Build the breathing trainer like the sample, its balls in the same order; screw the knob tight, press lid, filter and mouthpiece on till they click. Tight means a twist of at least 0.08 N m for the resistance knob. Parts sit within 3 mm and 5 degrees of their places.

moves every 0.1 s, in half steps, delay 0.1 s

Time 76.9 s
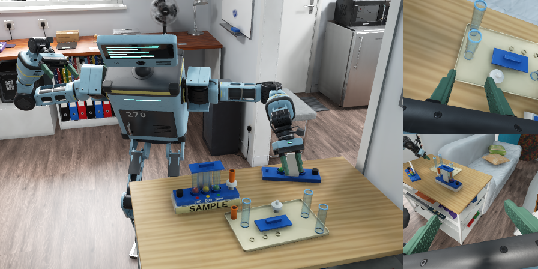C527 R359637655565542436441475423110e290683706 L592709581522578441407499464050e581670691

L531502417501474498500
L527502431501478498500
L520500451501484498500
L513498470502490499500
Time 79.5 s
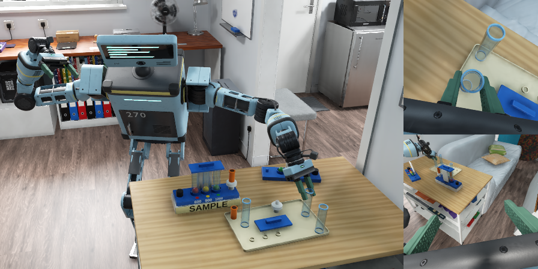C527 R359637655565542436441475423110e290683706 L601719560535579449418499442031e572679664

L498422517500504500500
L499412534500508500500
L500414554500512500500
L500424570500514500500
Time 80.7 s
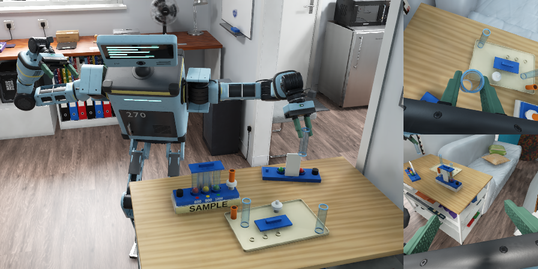C527 R359637656565542436441475423110e290683706 L600673598520578441405500468031e582667698

L500436583500518500500e501506535
L500444585500518500500e499504535
L499478587502520501500
L497516582502518501500
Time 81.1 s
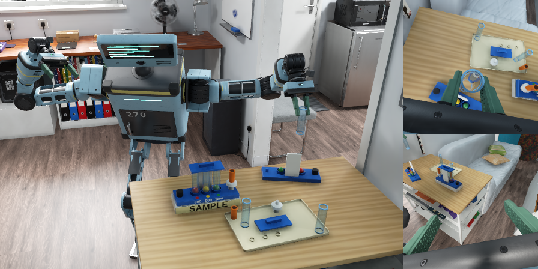C527 R359638655565542436441475423110e290683706 L600659619510578438401500483031e581668711

L501556556500512500500
L501588527500506500500e485522575
L500604508e486526556
L499608502e486522547
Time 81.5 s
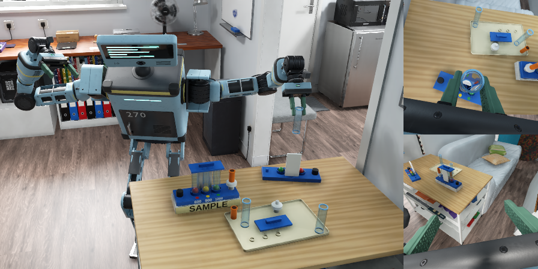C527 R359637656565542436441475423110e290683706 L600670629506578438400500491031e579670724

L501606502e486518541
L501604502e488516532
L500594500e490518525
L500576500
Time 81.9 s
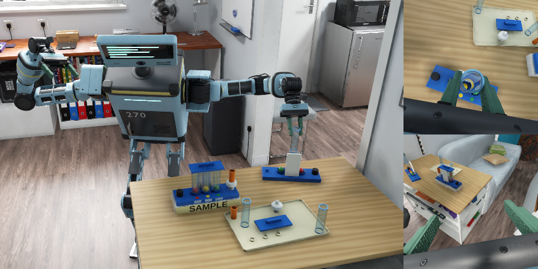C527 R359637656565542436441475423110e290683706 L600694629506578438400500491031e576675733

L500556500
L498536501
hold
L501504502
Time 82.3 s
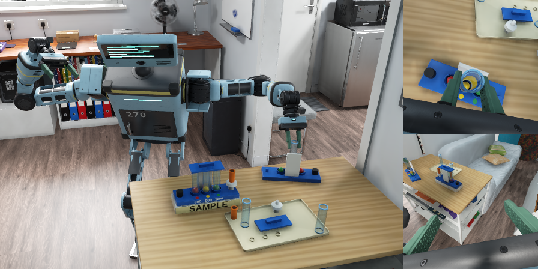C527 R359637655565542436441475423110e290683706 L600707629506578438400500491031e575676736

hold
hold
L501514496
L500530494
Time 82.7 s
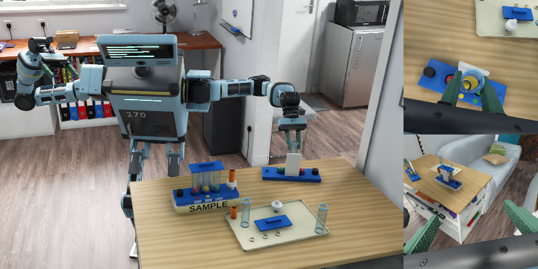C527 R359637655565542436441475423110e290683706 L600707630506578438400500491031e575676736

L501534496
L500530500e501512502
L501526502e499510502
L500522500
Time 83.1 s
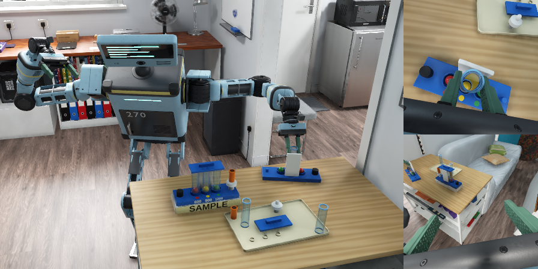C527 R359637655565542436441475423110e290683706 L600714629506579438400500491031e575677736

L500514500
hold
hold
L500500500500500500510
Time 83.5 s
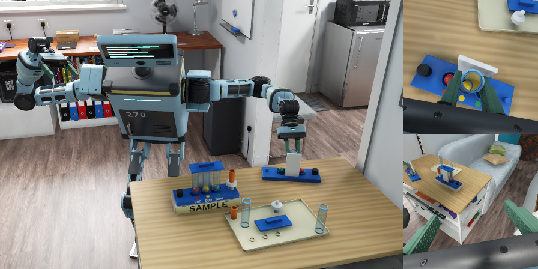C527 R359637655565542436441475423110e290683706 L600717629506578438400500491031e575678736

L500500500500500500509
hold
L500500500
L500486500
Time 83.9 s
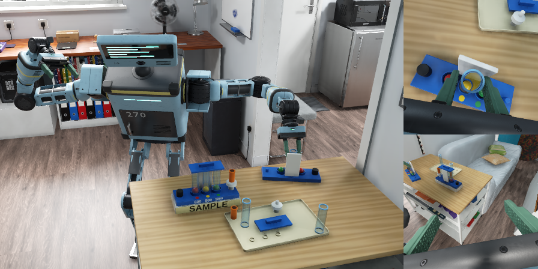C527 R359637655565542436441475423110e290683706 L600717629506578438400500491040e574678736

L500462500
L501436496
L501414487e509492479
L503424464498494501500
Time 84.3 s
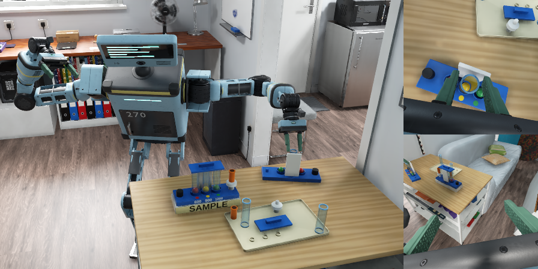C527 R359637656565542436441475423110e290683706 L600707628506578438400500491040e575676736

L506460430496488499500
L509492404495484497510
L511506395495482497500
L512512397496482499500e516492413
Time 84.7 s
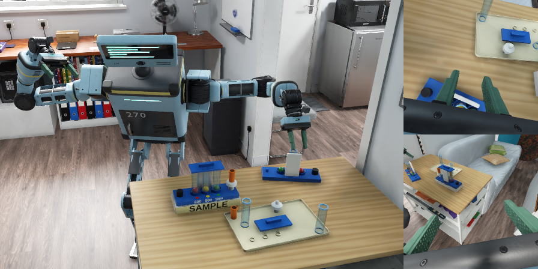C527 R359637655565542436441475423110e290683706 L602699612512577437402500482040e579673723

L510514398496484499500e511498410
L509514396493484498500e505498405
L511512395493482496500
L512514397495482497500
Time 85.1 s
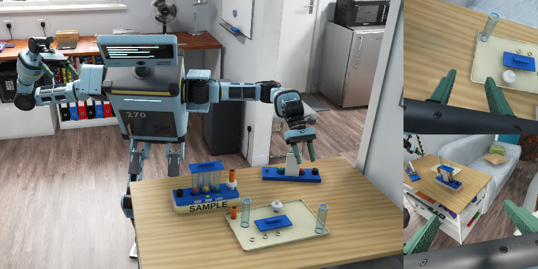C527 R359637655565542436441475423110e290683706 L604702587522574436405500468050e582671698

L510514398495482497500
L509512396493482498500
L510512398495482497500
L512514397495482497500e459498395
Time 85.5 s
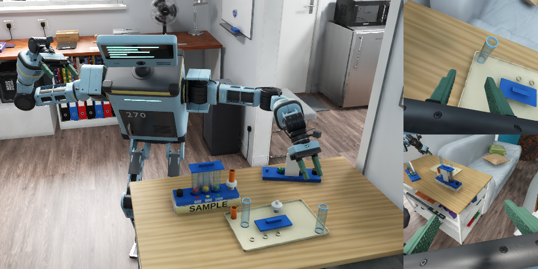C527 R359637655565542436441475423110e290683706 L606705564530572437410499456050e577672675

L512514397495482497500
L511508404493484498500
L509510417495486497500
L509508435497488497500
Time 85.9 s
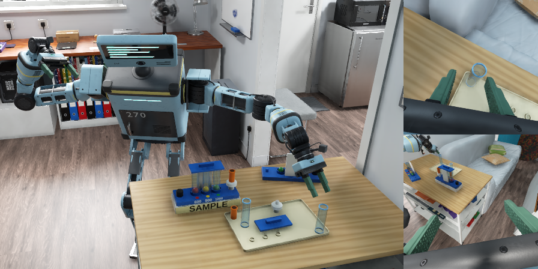C527 R359637655565542436441475423110e290683706 L608707546537569438415498447050e568671656

L506504455497492497500
L504502476
hold
hold
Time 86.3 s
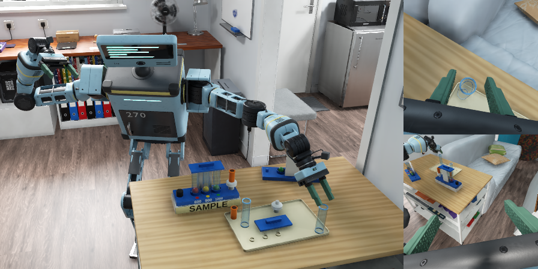C527 R359637655565542436441475423110e290683706 L609708538541568439418499443050e555672642

hold
L502502499
hold
hold
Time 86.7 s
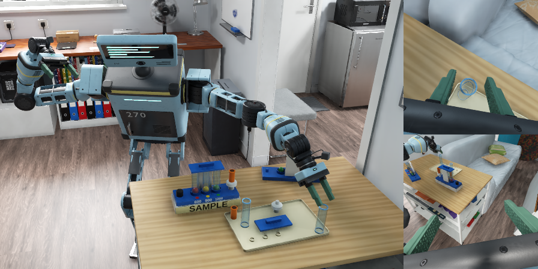C527 R359637655565542436441475423110e290683706 L610708538541568439418499443050e555672641

L498518501
L498538499
L499546498
L500542500502500501500
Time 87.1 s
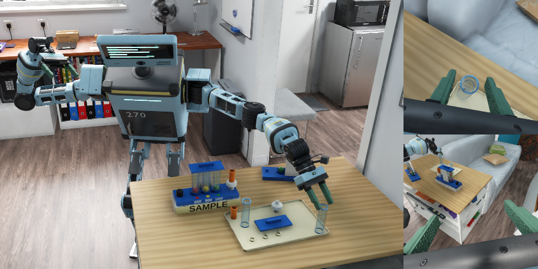C527 R359637656565542436441475423110e290683706 L609714538542568439418499443050e555674641

L500532500
L500524500
hold
L500504500
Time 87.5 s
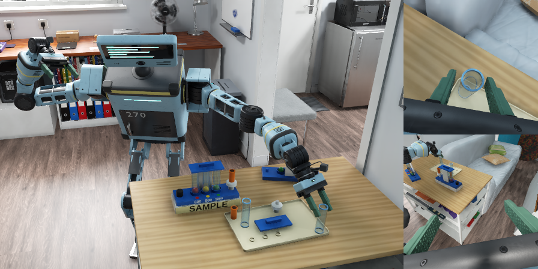C527 R359637655565542436441475423110e290683706 L609720538541569440418499443050e553678639

hold
L498500501500500500475
hold
hold
hold
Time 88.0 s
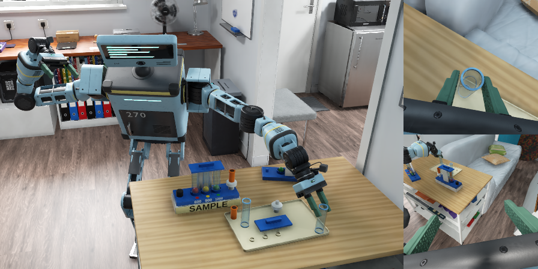C527 R359637655565542436441475423110e290683706 L609720538541569440418499443032e553678640

hold
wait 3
L500492500
L501482502
L493474512500496500500
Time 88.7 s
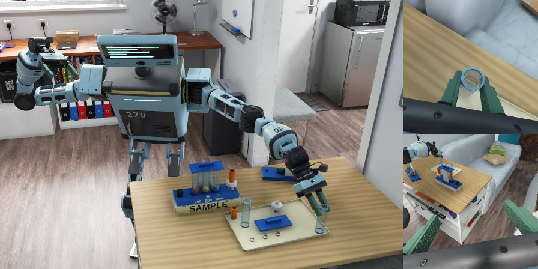C527 R359637655565542436441475423110e290683706 L609720538541569440418499443031e553678640

L485470527500494500500
L476476542500492500500
L471484553500490500500
L466488557500490500500
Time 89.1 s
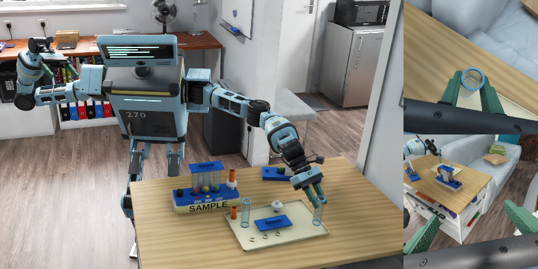C527 R359637656565542436441475423110e290683706 L605714544544569442421499439031e566674653

L460488567500488500500
L453484579500486500500
L452482590500484500500
L454484591502484501500
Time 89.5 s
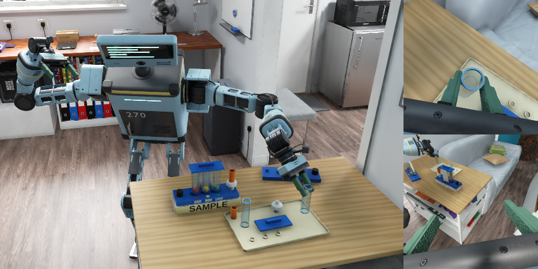C527 R359637655565542436441475423110e290683706 L596711560550568446427499431031e574672668

L459486594502482501500
L467488598501482502500
L476492602500482500500
L483494604502482499500
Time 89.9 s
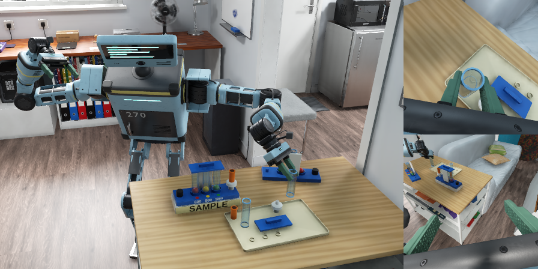C527 R359637655565542436441475423110e290683706 L588708578555568452435499424031e578672679

L491496604502484501500
L497498604502484501500
Re500502500 L502500605502482499500e508504575
L504500605502482499500e504508576
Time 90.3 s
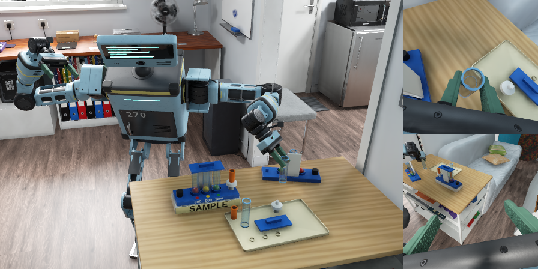C527 R359637655565542436441475423110e290683706 L585707604561568461447499415031e582672698

L503502596502486501500e501508572
L504502584502488501500
L504500559500490500500
L502500539500492500500
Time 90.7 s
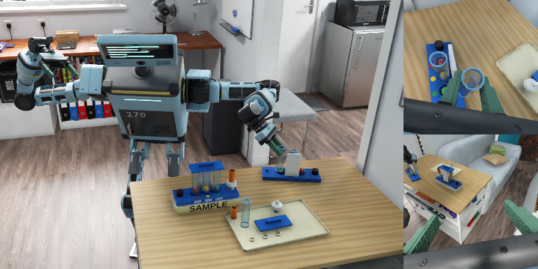C527 R359637656565542436441475423110e290683706 L586707622565569467455499411031e581673710

L501500518
hold
hold
L500500500
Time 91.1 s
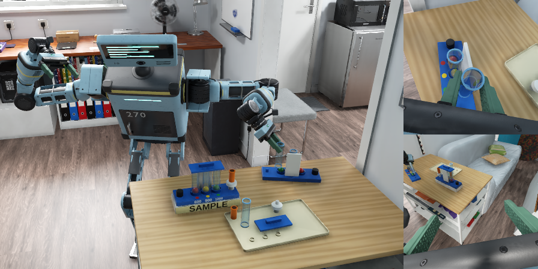C527 R359637655565542436441475423110e290683706 L586707627566569469458499409031e581673714

hold
L505502505
L520508513
L528516519
L521520517501502502500
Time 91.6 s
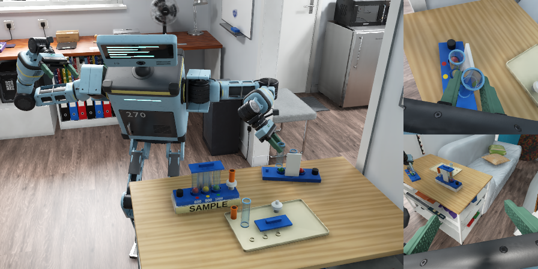C527 R359637655565542436441475423110e290683706 L589708629566569469458499409031e580673718

L510522508
L502526501
L500528500
L500526500e500506500
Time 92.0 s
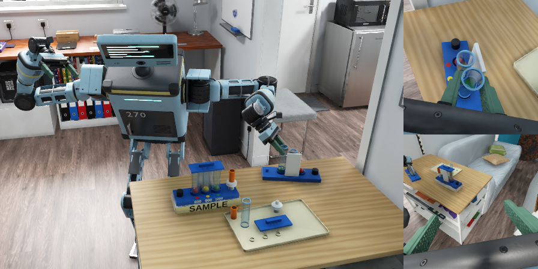C527 R359637655565542436441475423110e290683706 L591713630565569469457499410031e580672721

L501520502
hold
hold
L500502500
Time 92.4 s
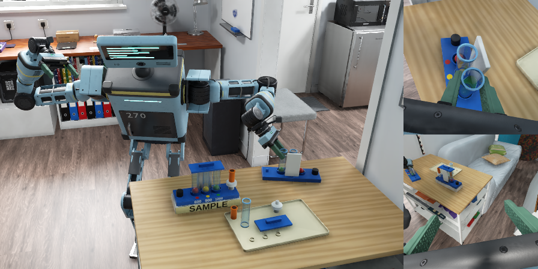C527 R359637656565542436441475423110e290683706 L591717631565569468457499410031e580673721

hold
hold
L500502500502500499510
L500502500502500499509
L498498501
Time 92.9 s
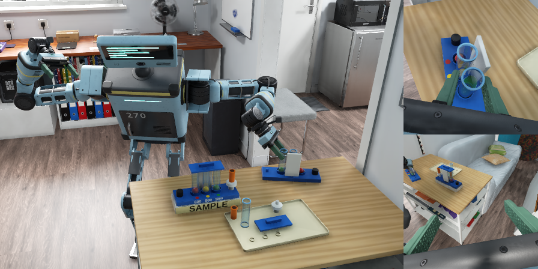C527 R359637655565542436441475423110e290683706 L591717631565569469457500410041e580673720

L485484506
L469466515
L450448516
L435438511500504500500
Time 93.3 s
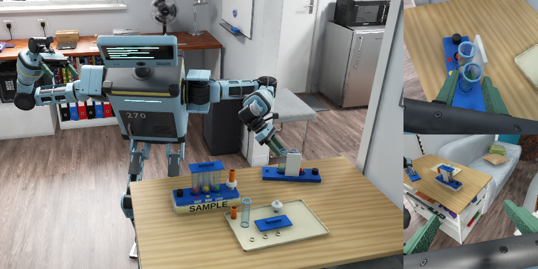C527 R359637655565542436441475423110e290683706 L586712633565569469457500410040e580673721

L435454474502514501500
L446480430503526503510
L455498402505532503500
L457504396505534503500
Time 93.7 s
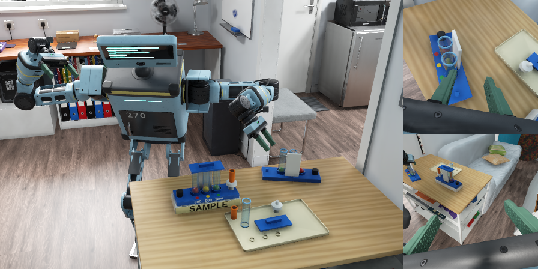C527 R359637656565542436441475423110e290683706 L573704624559570461445500416050e581672712

L459506395503534503500
L459506395503534503500
L460506397503534503500
L460508397503536503500e487496431
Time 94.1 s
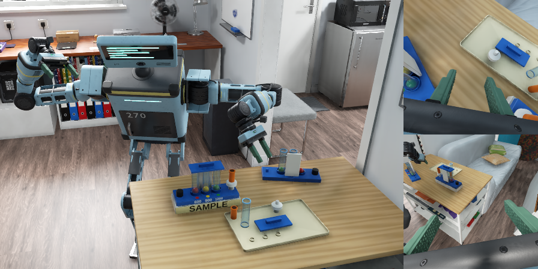C527 R359637656565542436441475423110e290683706 L564705601547573450426502433050e581672694

L460506397503536503500e487494429
L460506399503534503500e483492428
L458508397503534503500e479494429
L458506397502536501500e472494427
